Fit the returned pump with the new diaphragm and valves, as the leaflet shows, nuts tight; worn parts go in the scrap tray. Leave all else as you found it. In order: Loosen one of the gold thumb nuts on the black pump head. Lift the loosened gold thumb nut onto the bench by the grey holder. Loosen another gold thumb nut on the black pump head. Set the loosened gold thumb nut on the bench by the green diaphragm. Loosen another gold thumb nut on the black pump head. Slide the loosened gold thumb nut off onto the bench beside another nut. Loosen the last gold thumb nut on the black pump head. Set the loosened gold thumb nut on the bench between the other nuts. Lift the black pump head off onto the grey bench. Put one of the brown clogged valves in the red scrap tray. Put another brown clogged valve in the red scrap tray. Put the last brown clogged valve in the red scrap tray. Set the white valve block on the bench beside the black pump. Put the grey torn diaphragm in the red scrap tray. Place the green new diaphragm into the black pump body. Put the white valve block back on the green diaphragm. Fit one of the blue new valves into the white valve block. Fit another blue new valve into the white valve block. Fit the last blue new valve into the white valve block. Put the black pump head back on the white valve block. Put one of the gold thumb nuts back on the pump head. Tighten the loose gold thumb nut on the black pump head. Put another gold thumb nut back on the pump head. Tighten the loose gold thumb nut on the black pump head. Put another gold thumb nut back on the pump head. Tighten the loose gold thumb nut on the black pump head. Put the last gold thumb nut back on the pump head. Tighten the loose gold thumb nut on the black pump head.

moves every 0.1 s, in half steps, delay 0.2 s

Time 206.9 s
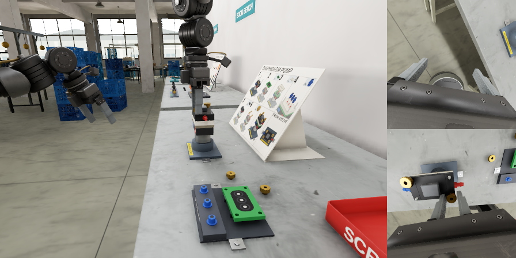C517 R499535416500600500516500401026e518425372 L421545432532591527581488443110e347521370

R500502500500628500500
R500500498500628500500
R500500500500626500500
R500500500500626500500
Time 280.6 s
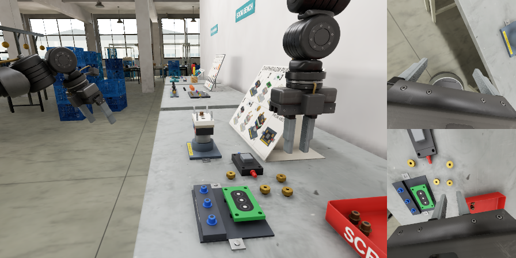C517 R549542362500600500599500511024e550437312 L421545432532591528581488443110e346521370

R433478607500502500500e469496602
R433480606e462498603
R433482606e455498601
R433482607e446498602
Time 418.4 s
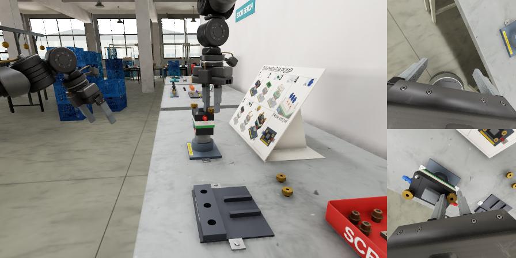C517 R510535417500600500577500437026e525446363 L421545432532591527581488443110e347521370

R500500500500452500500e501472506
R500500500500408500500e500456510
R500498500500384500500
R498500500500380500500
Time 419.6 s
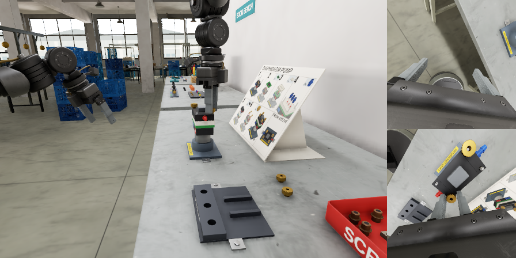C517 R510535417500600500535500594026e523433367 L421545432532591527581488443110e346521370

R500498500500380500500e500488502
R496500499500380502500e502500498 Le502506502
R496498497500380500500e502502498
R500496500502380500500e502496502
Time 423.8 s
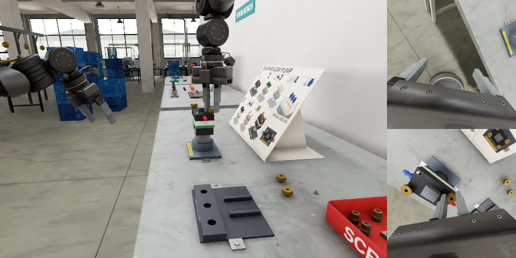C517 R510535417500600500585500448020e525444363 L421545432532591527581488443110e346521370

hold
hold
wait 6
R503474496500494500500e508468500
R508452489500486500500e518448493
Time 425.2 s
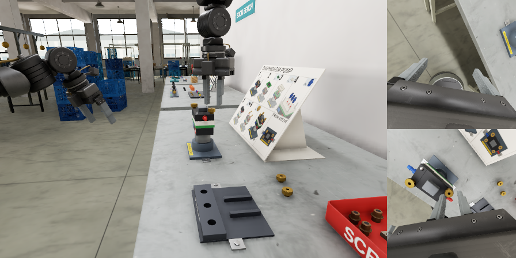C517 R512528415500600500591500459028e528437361 L421545433532591527581488443110e346520370

R578572419500376502500e540514438
R576574421500376500500e531510445
R574576420500378500500
R574576418500378500500
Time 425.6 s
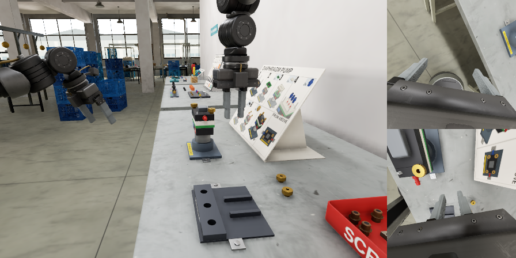C517 R527538400500600500594500533028e537437349 L421545432532591527581488443110e347522370

R574576422500380500500
R571570428502386498500e516534458
R558556442502410498500e512536457
R538536460500438500500e507532465
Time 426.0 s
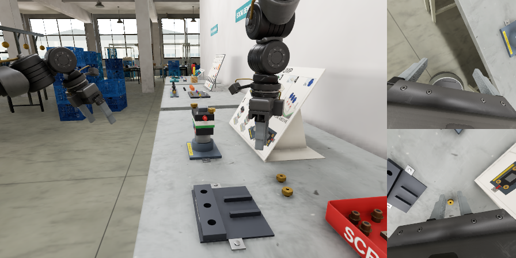C517 R542553384499600499537501593028e541441340 L421545432532591527581488443110e346520370

R518516481500468500500
hold
hold
R500500502500500498500
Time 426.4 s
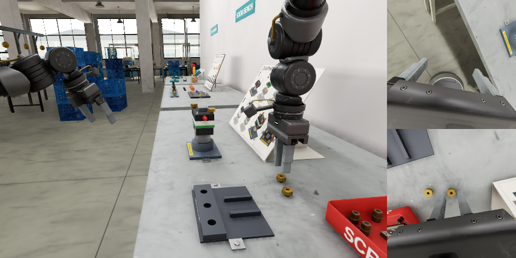C517 R551562375499600500490500599028e543447334 L421545432532591527581488443110e346521370

hold
hold
R500520500
R500538502e487540502
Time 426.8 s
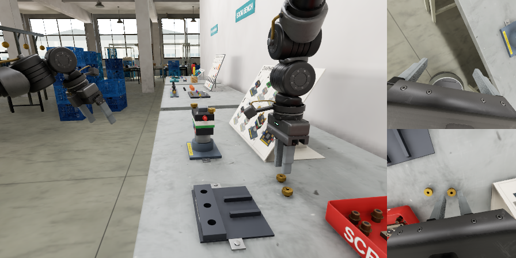C517 R551562375500600500489500599028e543447334 L421545432532591527581488443110e346521370

R500540500
R500528500
R500514500
hold
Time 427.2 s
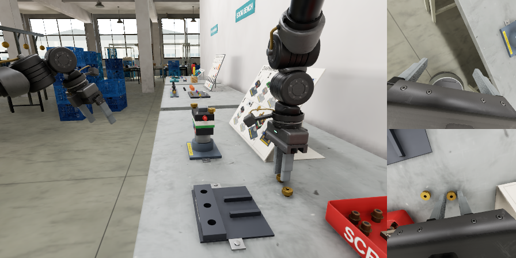C517 R551568375500600500489500599028e541453334 L421545432532591527581488443110e346521370

hold
R498500500500500500472
hold
R500500500
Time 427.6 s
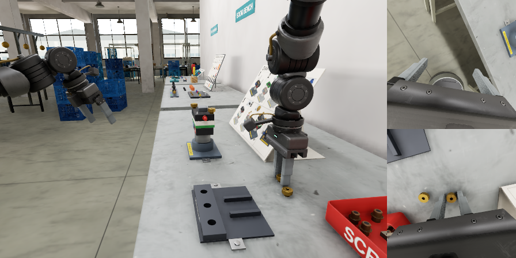C517 R551570375500600500489500599028e540454335 L421545432532591527581488443110e346521370

hold
hold
hold
R486482512500472500500
R469464525500442500500
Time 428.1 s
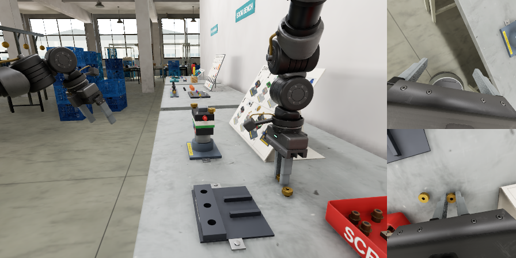C517 R551570376500600500489500599020e540454335 L421545432532591527581488443110e346521370

R452444540500408500500e504454521
R443432544500388500500e503454527
R438426549500378500500e498448532
R435426551500376500500e493450537
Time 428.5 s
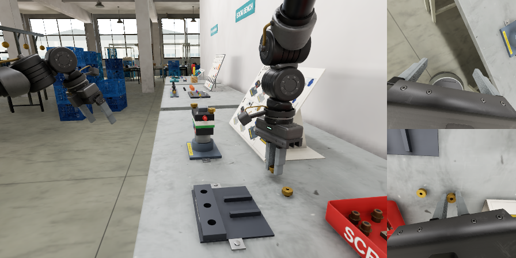C517 R546563380500600500454500589020e541449337 L421545432532591527581488443110e346521370

R435426551498376500500e486448540
R436426549498374500500
R437428551500374502500e481450545
R436434549500376502500
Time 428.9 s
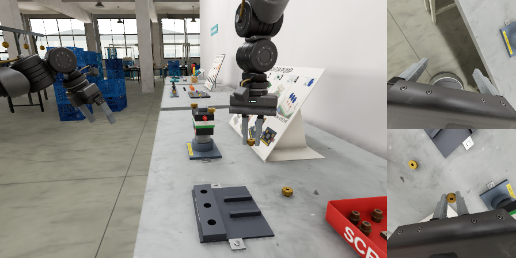C517 R533548390501600500402501522020e540438344 L421545432532591527581488443110e346521370

R438438549500376500500
R438444549500376500500e464452552
R436460549498376500500e461468554
R435470551498376500500
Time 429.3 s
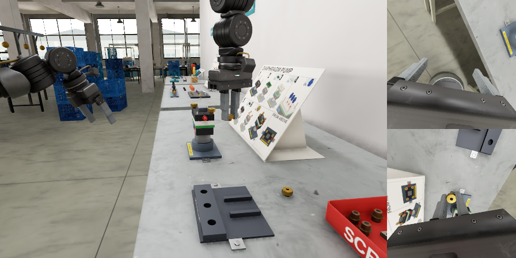C517 R520534400500600501421500438020e535427353 L421545432532591528581488443110e347522371

R437484551500374500500
R440496548500380500500
R453516536500406500500
R469530525500436500500
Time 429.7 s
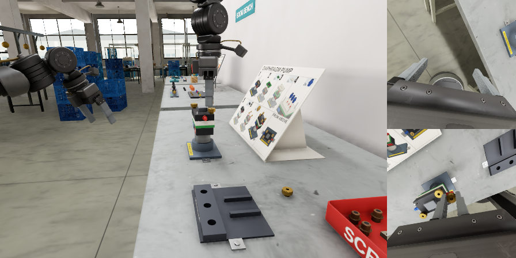C517 R507528410500600500498500400020e525420365 L421545432532591527581488443110e346520370

R486526512500468502500
hold
R500500500502500500500
hold
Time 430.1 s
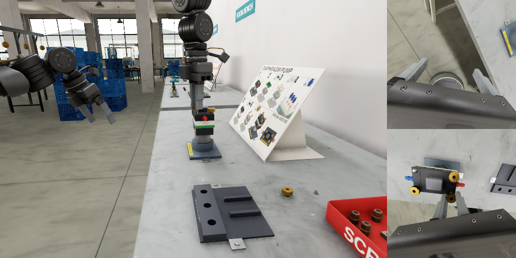C517 R499532416500600499547499411020e517422373 L420545432532591527581488443110e346520370

hold
hold
R500510500500498500500
R500518498
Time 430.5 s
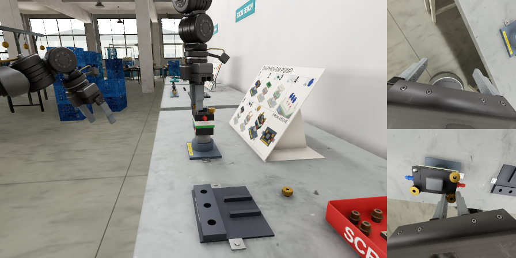C517 R499532416500600500547500412020e517422372 L421545432532591527581488443110e346520370

hold
R498504500
R498502500
hold
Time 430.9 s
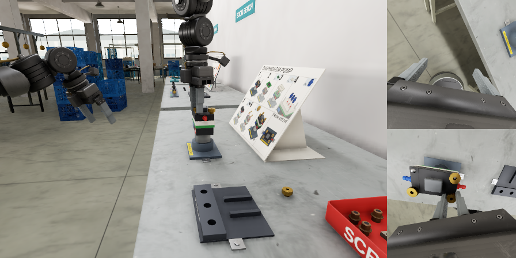C517 R499534416500600500547500412020e517423373 L421545432532591527581488443110e346520370

hold
R498502500500550500500
R498502500500600500500
R498502500500626500500
R498502500500628500500
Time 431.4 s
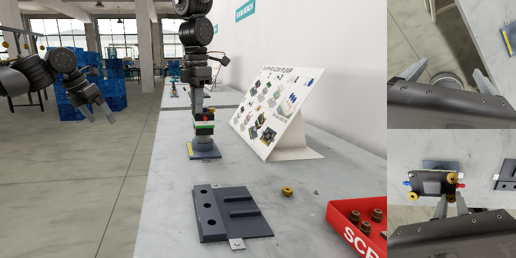C517 R499534416500600500527500404020e518424372 L421545432532591527581488443110e346520370

R498502500500628500500
R498502500500630500500
R498500500500630500500
R498500500500628500500
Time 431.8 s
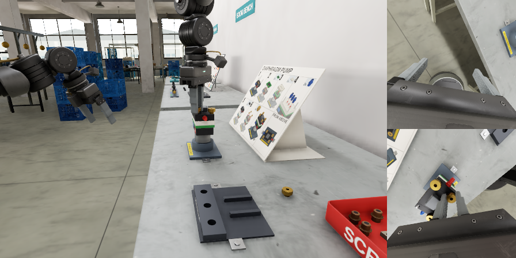C517 R499534416500600500442500418020e521431370 L421545432532591527581488443110e346520370

R498500500500628500500
R498500500500628500500
R498500500500628500500e503524493
R498500500500628500500
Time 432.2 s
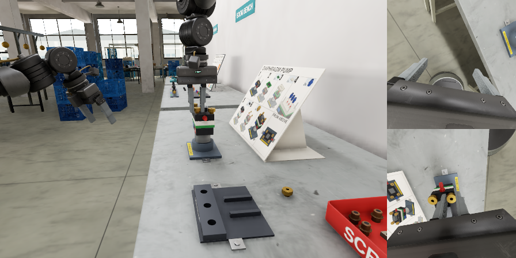C517 R499534416500600500400500494020e522437367 L421545432532591527581488443110e346520370

R498500500500630500500e500510498
R498500500500628500500e500504498
R498500500500628500500e500498500
R498500500500628500500e500498500
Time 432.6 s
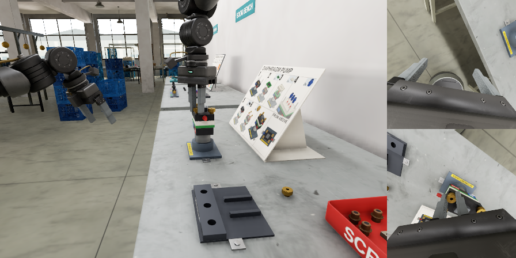C517 R499534416500600500434500575020e523441366 L421545432532591527581488443110e346521370

R498500500500630500500e500502500
R498500500500628500500e500498500
R500498500500628500500
R500498500500626500500e500500500
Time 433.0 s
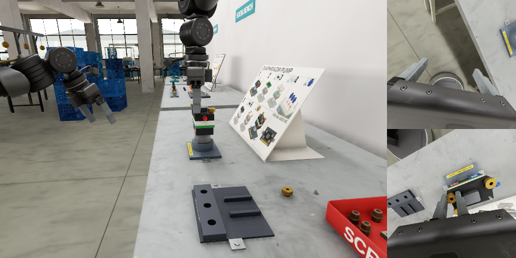C517 R499534416500600500518500598020e523441366 L421545432532591527581488443110e346521370

R500498500500626500500e500500502
R498498500500628500500e500496502
R498498500500628500500e500498502
R498498500500628500500e500498500
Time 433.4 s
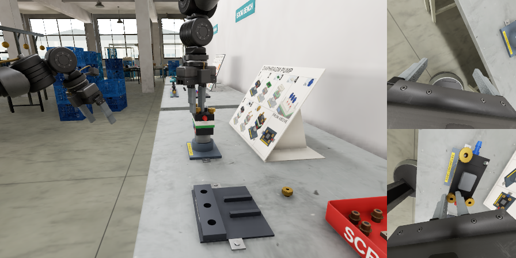C517 R499534416500600500588500548020e523441366 L421545432532591527581488443110e346521370

R498498500500628500500
R500498500500620500510
R500498500500578500506
hold
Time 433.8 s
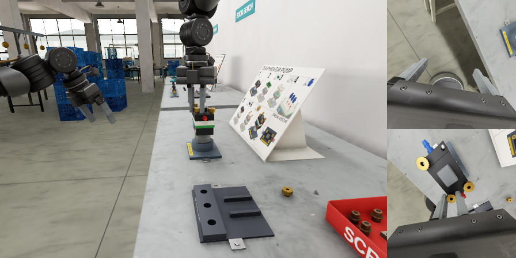C517 R499534416500600500592500462020e523442365 L421545432532591527581488443110e346521370

R498500500
R498500500500492500500
R500500500500450500500e499484508
R500500500500404500500
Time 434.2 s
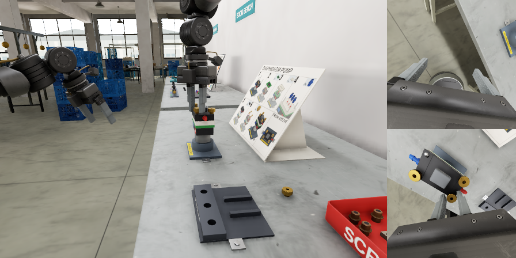C517 R499534416500600500581500441026e523445365 L421545432532591527581488443110e346521370

R500498500500378500500
R500500498500374500500
R500500500500374500500e496468509
R500500500500372500500
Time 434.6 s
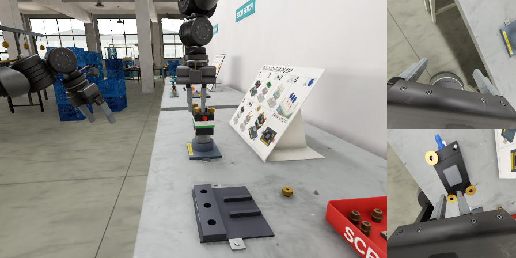C517 R499534416500600500600500503026e523441366 L421545432532591527581488443110e346521370

R500498500500372500500
R500500500500374500500e492466511
R500498500500374500500
R498498500500372500500
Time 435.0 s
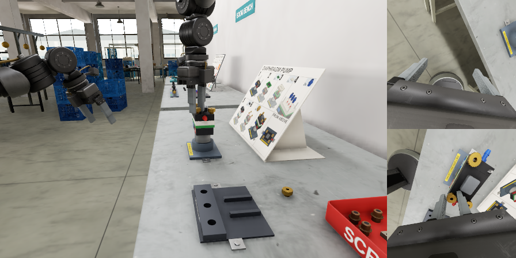C517 R499534416500600500560500580026e522435368 L421545432532591527581488443110e346521370

R498500500500374500500
R500500500500374500500
R500500500500372500500e490482508
R500498500500372500500e500494502 Le498498498
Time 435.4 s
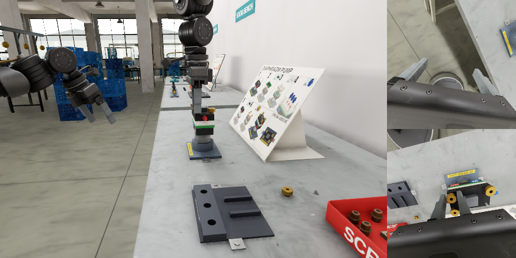C517 R499534416500600500475500597026e520429370 L421545432532591527581488443110e346521370

R500500500500372500500e502502498 Le502500498
R500500500500372500500e502500498 Le504502499
R500500500500374500500e502500498 Le504500499
R500500500500372500500e500500500
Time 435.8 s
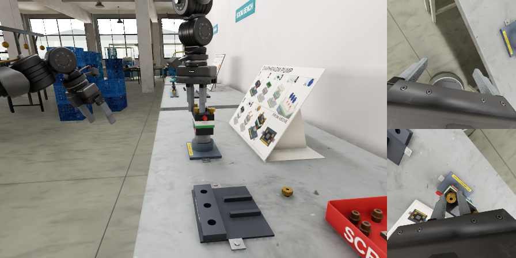C517 R499534416500600500409500540026e519427371 L421545432532591527581488443110e346521370

R500500500500372500500e498496502
R500500500500374500500e498496502
R500500500500374502500e500500498 Le502504500
R500500498500374502500e502498498 Le504502501
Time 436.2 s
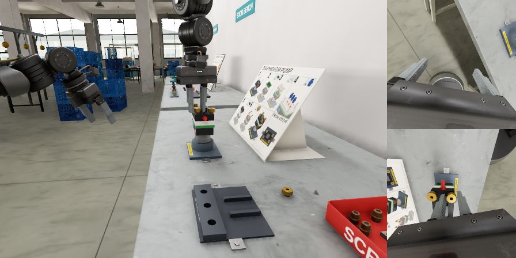C517 R499534416500600500412500453026e519426371 L421545432532591527581488443110e347520370

R500498500500372500500e502498498 Le502498498
R498500500500372500500
R498500500500374500500
R500498502500380500474
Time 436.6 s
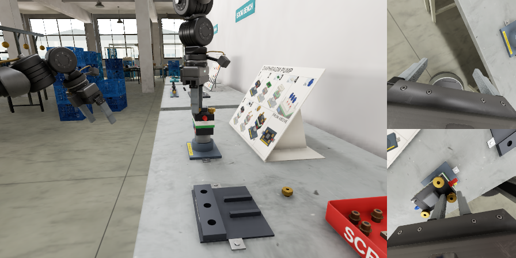C517 R499534416500600500481500402026e519426371 L421545432532591527581488443110e347521370

R500500500500424500500
R500498500500468500500
hold
hold
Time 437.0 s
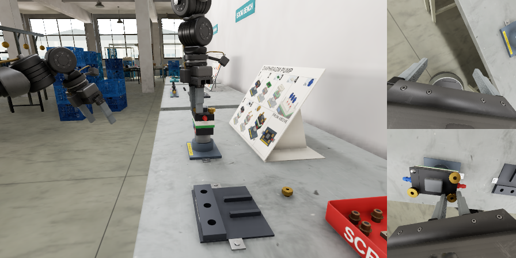C517 R499534416500600500547500412021e516422374 L421545432532591527581488443110e347521369

hold
hold
R500500500500550500500
R500500500500600500500
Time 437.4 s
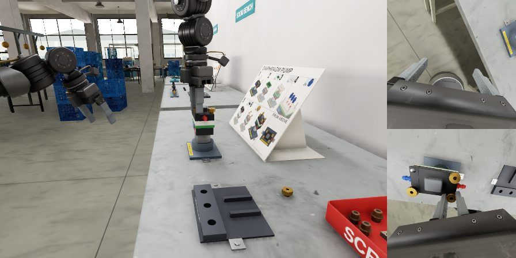C517 R499534416500600500547500412020e516422374 L421545432532591527581488443110e347521369

R500500500502624500500
R500500500500626500500
R500500500500628500500
R500500500500626500500
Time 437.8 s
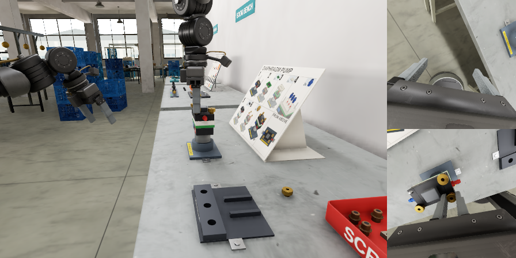C517 R499534416500600500483500401020e518426372 L421545432532591527581488443110e347521369

R500500500500628500500
R500500500500628500500
R500500500500626500500
R500500500500626500500
